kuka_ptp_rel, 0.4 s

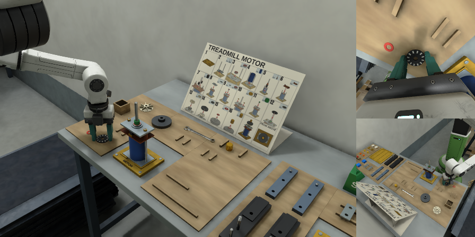R joints -93 69 121 109 -59 -70 108, 599 174 12, 0 0 -100, 71 -71 0, 47. Torso joints 521. Base. Camera 112 -620 686, 63 56 -55, 68 -73 3

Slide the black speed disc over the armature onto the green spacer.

PTP_REL {A1 -0.08, A2 0.99, A3 -0.75, A4 1.33, A5 -0.86, A6 -0.85, A7 -0.47}
GRIP(42.5)
